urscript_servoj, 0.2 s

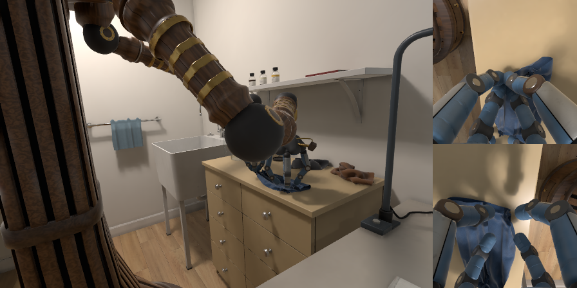R joints 61 39 -90 104 39 -100 -97, 598 -230 196, 0 0 -100, -70 71 0, 47, tips 0 -33 179, 33 0 179, 0 33 179, -33 0 179. L joints 17 76 -114 91 74 -67 -55, 607 -36 203, 0 0 -100, 71 70 0, 0, tips 0 8 181, 10 -2 181, -2 -9 183, -14 -2 181. Torso joints 463. Base. Camera 0 -781 494, 48 86 -18, 86 -50 -7
servoj([1.0568, 0.6745, -1.5767, 1.8089, 0.6821, -1.7488, -1.6853]) # right
rq_move(194) # right
set_thumb([0.000, -0.033, 0.179]) # right
set_index([0.033, 0.000, 0.179]) # right
set_middle([0.000, 0.033, 0.179]) # right
set_ring([-0.033, 0.000, 0.179]) # right
servoj([0.2938, 1.3233, -1.9940, 1.5910, 1.2899, -1.1632, -0.9515]) # left
rq_move(255) # left
set_thumb([0.000, 0.008, 0.181]) # left
set_index([0.010, -0.002, 0.181]) # left
set_middle([-0.002, -0.009, 0.183]) # left
set_ring([-0.014, -0.002, 0.181]) # left
set_torso([0.463])
set_base([0.000, 0.000, 0.0000])

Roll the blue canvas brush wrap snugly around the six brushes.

servoj([1.0640, 0.6685, -1.5884, 1.8019, 0.6736, -1.7380, -1.6890]) # right
set_thumb([0.000, -0.032, 0.179]) # right
set_ring([-0.032, 0.000, 0.179]) # right
servoj([0.2913, 1.3173, -1.9958, 1.5838, 1.2861, -1.1598, -0.9534]) # left
set_thumb([0.000, -0.005, 0.173]) # left
set_index([-0.007, 0.000, 0.171]) # left
set_middle([0.000, 0.009, 0.173]) # left
set_ring([0.003, 0.000, 0.171]) # left
set_base([0.000, 0.000, -0.0001])
